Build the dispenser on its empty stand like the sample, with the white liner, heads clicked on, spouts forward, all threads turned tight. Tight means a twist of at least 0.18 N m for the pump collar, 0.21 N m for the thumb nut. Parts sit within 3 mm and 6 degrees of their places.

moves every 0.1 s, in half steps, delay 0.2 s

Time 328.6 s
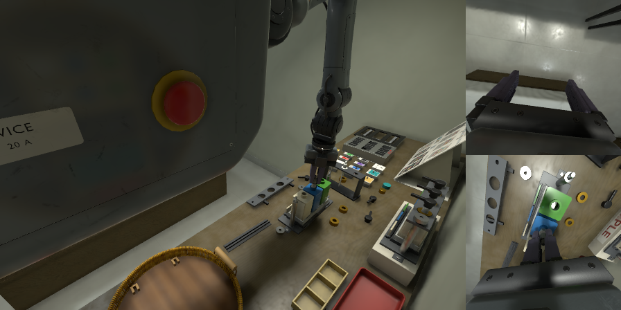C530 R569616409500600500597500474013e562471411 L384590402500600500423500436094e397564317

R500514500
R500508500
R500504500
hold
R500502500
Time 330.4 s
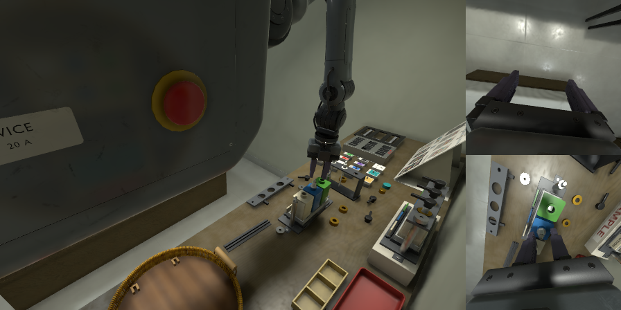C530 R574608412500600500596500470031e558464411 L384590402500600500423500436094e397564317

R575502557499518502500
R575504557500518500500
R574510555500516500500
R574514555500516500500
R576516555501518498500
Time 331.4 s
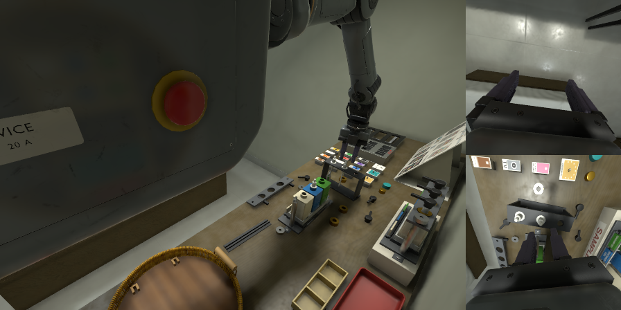C530 R612613441500600500582500443031e568486408 L384590402500600500423500436094e397564317

hold
hold
R493504506
R490508511
R493520508
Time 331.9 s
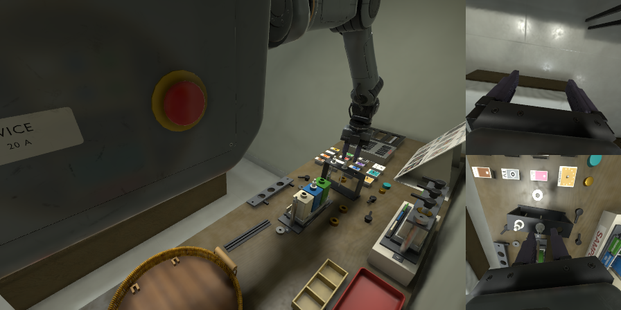C530 R613613442499600500582500442031e568488408 L384590402500600500423500436094e397564317

R499530502
R500534500
R500534500
R499524502
R500512500
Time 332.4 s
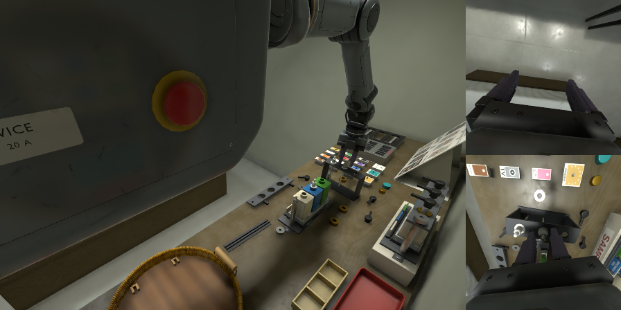C530 R612621443499600500582501442031e570495406 L384590402500600500423500436094e397564317

R500504500
hold
R500500500501500498470
hold
R500500500500500500500
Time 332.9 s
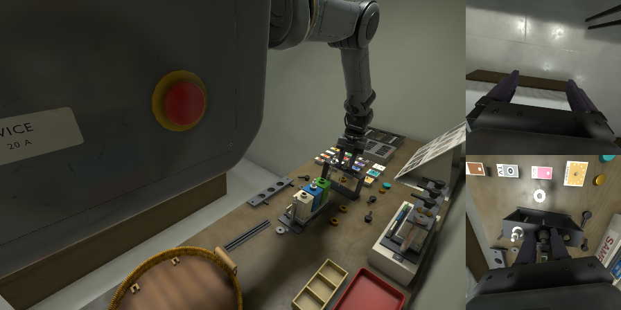C530 R612623443500600500582500442031e570497406 L384590402500600500423500436094e397564317

hold
hold
hold
hold
hold
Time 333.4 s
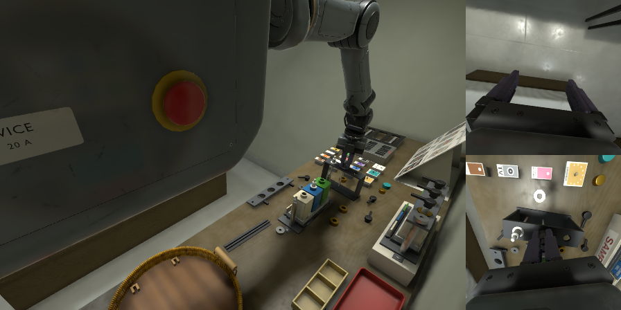C530 R612623443500600500582500442013e570497406 L384590402500600500423500436094e397564317

R500472500
R500444500
R501420503
R500410500
R500404500
R496404499
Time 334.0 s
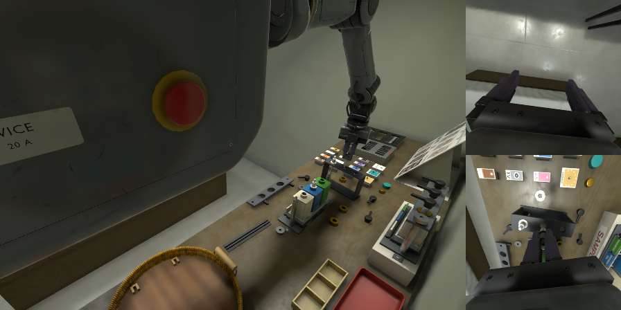C530 R612607443501600501582500442013e567481409 L384590402500600500423500436094e397564317

R485412488499504502500
R468424476497510501500
R449450460497516501500
R432476447499522502500
R424494440500524500500
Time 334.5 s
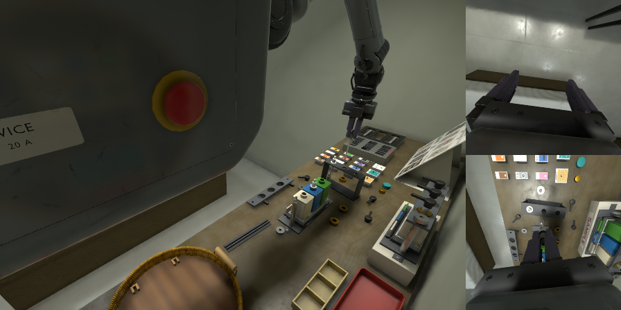C530 R606585438500600500577500437013e559458407 L384590402500600500423500436094e397564317

R424502440500524500500e475458493
R425516443499522502500
R432530447497520501500
R447540459500516500500
R463542472500512500500
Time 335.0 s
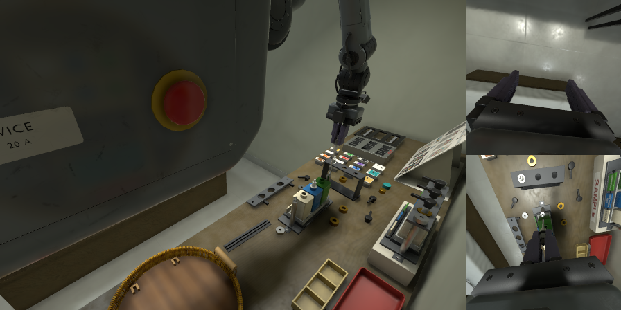C530 R584588421500600500560500420013e555449405 L384590402500600500423500436094e397564317

R481526487
R495508496
hold
hold
R503508499
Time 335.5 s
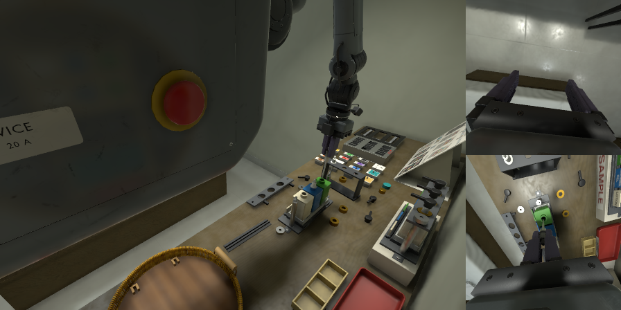C530 R580593418500600500557500418013e556452405 L384590402500600500423500436094e397564317

R503518499
R500536500
R500556500
R500568500
R500570500
